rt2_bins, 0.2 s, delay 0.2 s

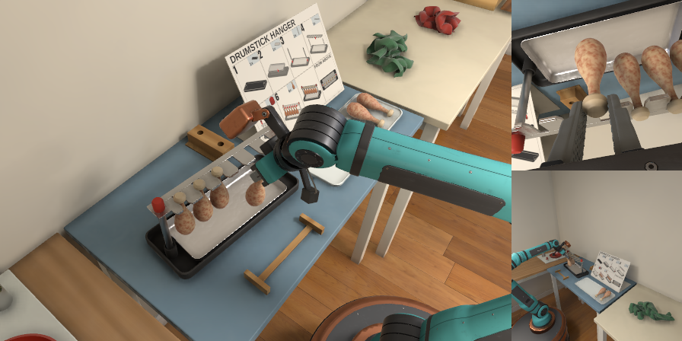R 469 124 209, 57 0 -82, -2 100 -1, 23. Camera 55 539 838, 49 -47 -73, -69 -72 0

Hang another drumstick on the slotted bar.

0 143 128 127 128 143 128 205
